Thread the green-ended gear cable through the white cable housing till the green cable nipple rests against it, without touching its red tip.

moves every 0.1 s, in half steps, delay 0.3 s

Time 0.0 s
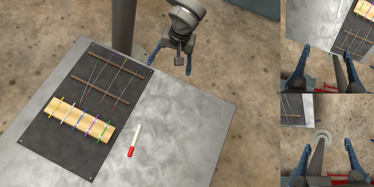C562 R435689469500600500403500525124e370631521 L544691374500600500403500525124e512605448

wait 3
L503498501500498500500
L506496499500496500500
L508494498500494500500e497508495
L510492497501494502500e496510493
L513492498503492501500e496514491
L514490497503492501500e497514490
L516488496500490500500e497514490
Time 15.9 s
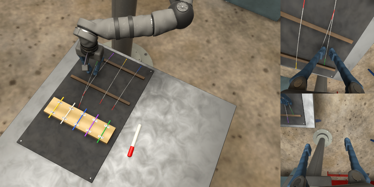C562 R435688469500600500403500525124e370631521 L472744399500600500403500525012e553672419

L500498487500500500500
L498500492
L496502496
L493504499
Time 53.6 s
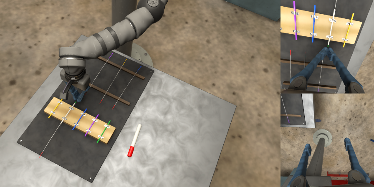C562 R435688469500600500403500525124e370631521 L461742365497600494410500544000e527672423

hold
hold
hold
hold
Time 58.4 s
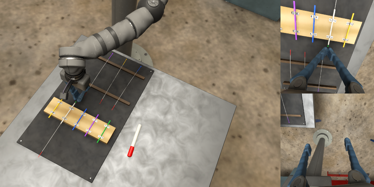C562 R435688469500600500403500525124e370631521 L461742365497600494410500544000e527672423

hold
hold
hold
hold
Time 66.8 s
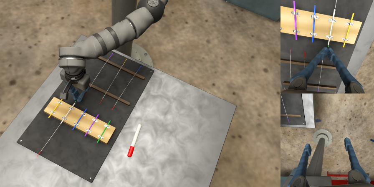C562 R435688469500600500403500525124e370631521 L461742365497600494410500544000e527672423

hold
hold
hold
hold
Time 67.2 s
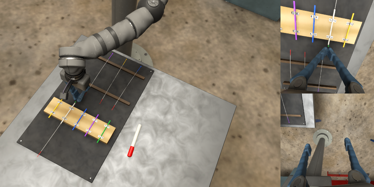C562 R435688469500600500403500525124e370631521 L461742365497600494410500544000e527672423

hold
hold
hold
hold
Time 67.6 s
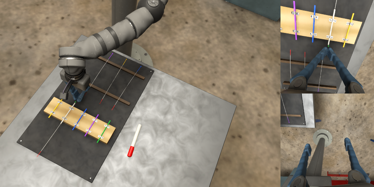C562 R435688469500600500403500525124e370631521 L461742365497600494410500544000e527672423

hold
hold
hold
hold
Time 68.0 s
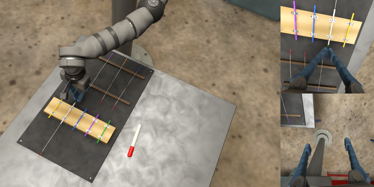C562 R435688469500600500403500525124e370631521 L461742365497600494410500544000e527672423

hold
hold
hold
hold
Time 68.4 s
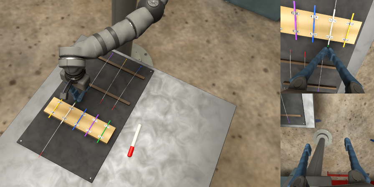C562 R435688469500600500403500525124e370631521 L461742365497600494410500544000e527672423

hold
hold
hold
hold
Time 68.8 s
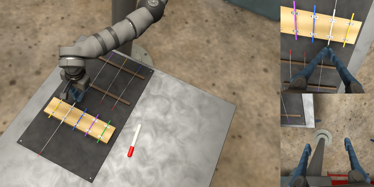C562 R435688469500600500403500525124e370631521 L461742365497600494410500544000e527672423

hold
hold
hold
hold
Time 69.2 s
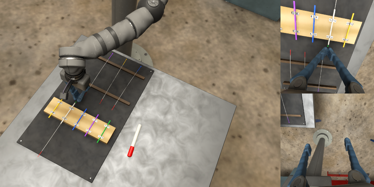C562 R435688469500600500403500525124e370631521 L461742365497600494410500544000e527672423

hold
hold
hold
hold
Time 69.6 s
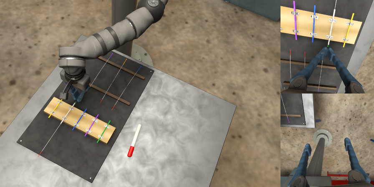C562 R435688469500600500403500525124e370631521 L461742365497600494410500544000e527672423

hold
L499480498496500502500
L498462496489500505510
L491456482482500509500
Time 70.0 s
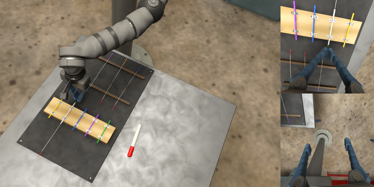C562 R435688469500600500403500525124e370631521 L461742365497600494410500544000e527672423

L482468464475500513513
L472484440468500516500
L463492422462500519500
L459496413459500521500
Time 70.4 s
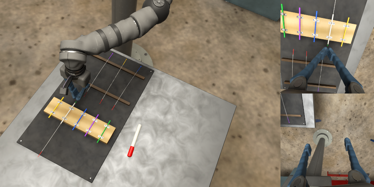C562 R435688469500600500403500525124e370631521 L461736364494599488410500544000e531671422

L456496408455500522500
L454496409454500521500e499514503
L456496408454502521500e493514504
L458500416458502519500
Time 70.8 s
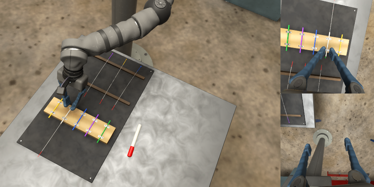C562 R435689469500600500403500525124e370631521 L453735350483592465410500544013e532673421

L466504428466502517500
L476514447477500512500
L484522463
L488530481
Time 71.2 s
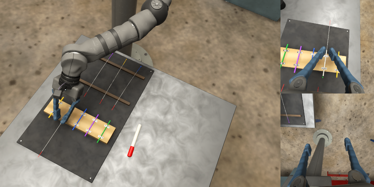C562 R435689469500600500403500525124e370631521 L447734337474581447410500544013e530674422

L495530489
L497524495
L500514496
hold
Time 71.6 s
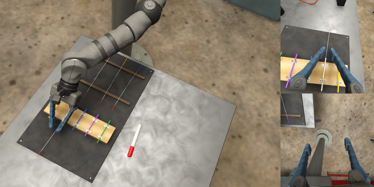C562 R435688469500600500403500525124e370631521 L444738331471576441410500545013e525677424

L500504500
L500502500
L500502500500500500487
L500500500
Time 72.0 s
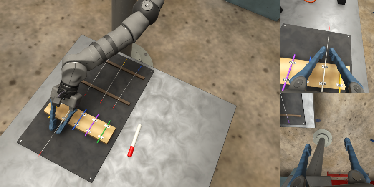C562 R435688469500600500403500525124e370631521 L444740330471575441410500544013e523679426

hold
hold
hold
hold
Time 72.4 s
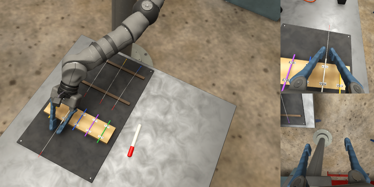C562 R435688469500600500403500525124e370631521 L444741330471575441410500544013e523679426

hold
L499500498
hold
L496500497
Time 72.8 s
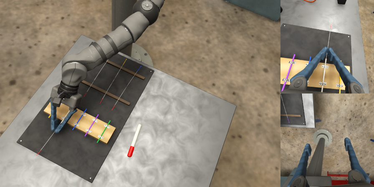C562 R435688469500600500403500525124e370631521 L444741330471575441410500544000e523679426

L498500496
L498500496
L498500496
hold
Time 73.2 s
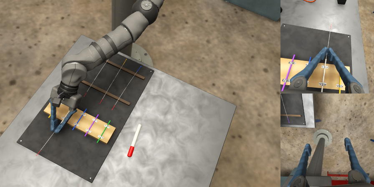C562 R435688469500600500403500525124e370631521 L444741330471575441410500544000e522679426

hold
hold
L500500500500500500514
hold
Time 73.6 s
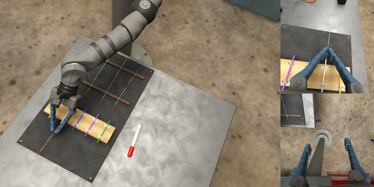C562 R435688469500600500403500525124e370631521 L443741329471575441410500544000e521679426

hold
hold
hold
hold
L500496500
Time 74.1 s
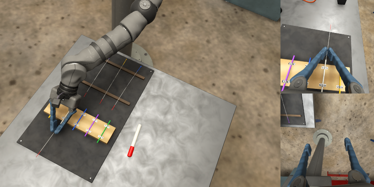C562 R435688469500600500403500525124e370631521 L443741329471575441410500544007e521678426

L502482504
L504464509500500500511
L510448520505500497500
L516438532511500495533
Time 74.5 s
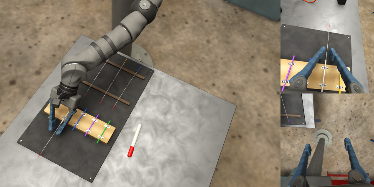C562 R435688469500600500403500525124e370631521 L443741329471575441410500544014e521678426

L523428551520500490500
L531420563528500488540e538444481
L535416570533500486535
L535420570532500484522
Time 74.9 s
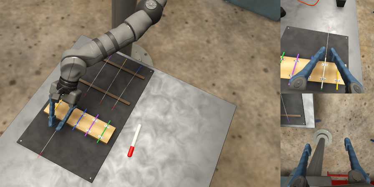C562 R435689469500600500403500525124e370631521 L445732333472578443410500544021e529674423

L529434562529500486500
L524450548521500489503
L516468532516500492500
L510480520511500495500
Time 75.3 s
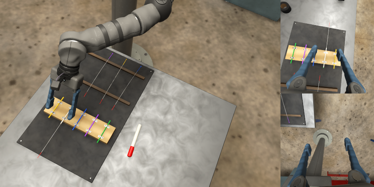C562 R435688469500600500403500525124e370631521 L450720343478586455410500544077e533666421

hold
L500496504
hold
hold
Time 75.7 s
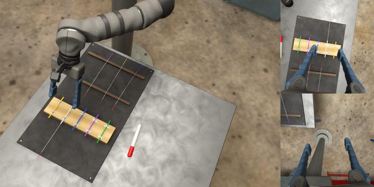C562 R435688469500600500403500525124e370631521 L453713349482591464410500544080e534662420

hold
hold
hold
hold
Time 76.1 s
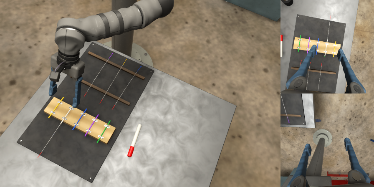C562 R435688469500600500403500525124e370631521 L453712350483592465410500544080e533661420

hold
hold
hold
hold
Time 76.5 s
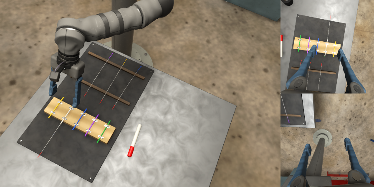C562 R435688469500600500403500525124e370631521 L454712350483592465410500544080e533661420

hold
hold
hold
hold
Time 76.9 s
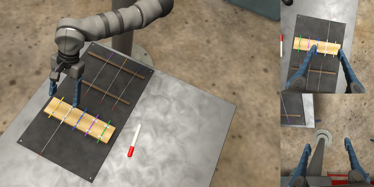C562 R435688469500600500403500525124e370631521 L453712350483592465410500544080e533661420

done
